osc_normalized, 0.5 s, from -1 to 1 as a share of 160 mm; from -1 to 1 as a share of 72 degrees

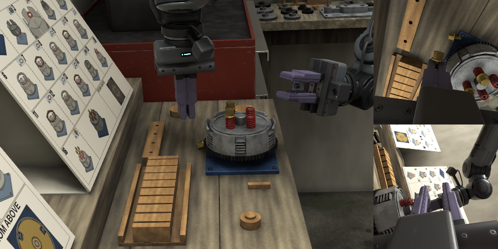R 259 2 136, 72 64 27, -20 -19 96, 23. L 434 -4 95, 0 0 -100, -98 -22 0, 4. Base. Camera 374 922 468, 6 -92 -40, -100 -4 -5

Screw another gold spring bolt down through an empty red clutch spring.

[0.000, 0.000, 0.000, 0.000, 0.000, 0.000, 0.52, -0.228, 0.094, 0.163, 0.000, 0.000, -0.250, 1.00, 0.000, 0.000, 0.000]
